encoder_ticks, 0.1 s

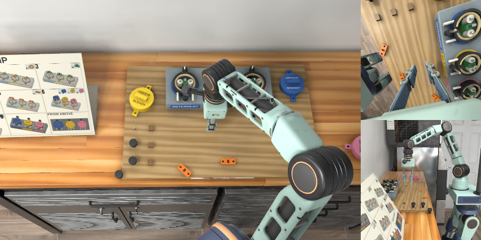R joints 45 24 68 108 -25 64 -57, 454 77 112, 1 0 -100, 100 0 1, 30. Torso joints 440. Base. Camera -56 187 1239, 42 -1 -91, -1 -100 1
2555,2319,2820,3273,1768,2782,1395,30,440,0,0,2048

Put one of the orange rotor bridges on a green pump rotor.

2686,2251,2886,3374,1822,2728,1335,30,440,0,0,2048
